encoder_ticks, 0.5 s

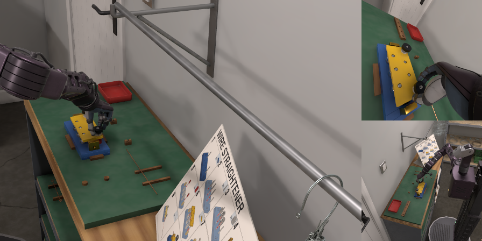R joints 93 75 -124 123 50 -31 34, 409 -229 85, 0 -1 -100, 83 56 -1, 31, tips 12 17 105, 21 61 105, 5 61 105, -9 36 48, -19 35 44. Torso joints 674. Base. Camera -47 -1505 841, 44 76 -47, 87 -48 3
3102,2904,636,3450,2614,1700,2436,31,12,17,105,21,61,105,5,61,105,-9,36,48,-19,35,44,674,0,0,2048

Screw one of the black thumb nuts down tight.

3133,2858,626,3299,3311,1691,1495,32,12,17,105,20,61,105,5,62,105,-9,34,55,-19,34,48,673,0,0,2048
